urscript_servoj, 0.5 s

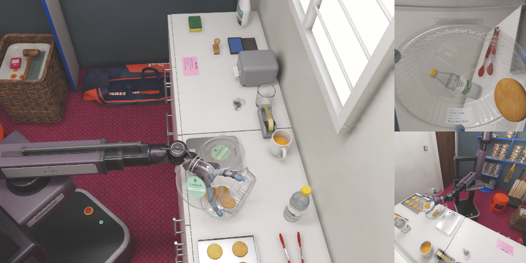R joints 46 40 70 -86 -40 -93, 450 -641 169, 7 -100 -5, 0 5 -100, 142, tips 0 -91 139, 80 47 139, -80 46 139. Torso joints 551. Camera -102 -875 1337, 46 34 -82, 63 -77 3
servoj([0.8034, 0.040, 0.070, -1.4954, -0.6955, -1.6235])
rq_move(0)
set_thumb([0.000, -0.091, 0.139])
set_index([0.080, 0.047, 0.139])
set_middle([-0.080, 0.046, 0.139])
set_torso([0.551])

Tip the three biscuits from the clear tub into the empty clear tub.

servoj([0.7963, 0.038, 0.068, -1.5954, -0.7013, -1.5490])
set_thumb([-0.001, -0.082, 0.144])
set_index([0.065, 0.039, 0.146])
set_middle([-0.062, 0.035, 0.147])
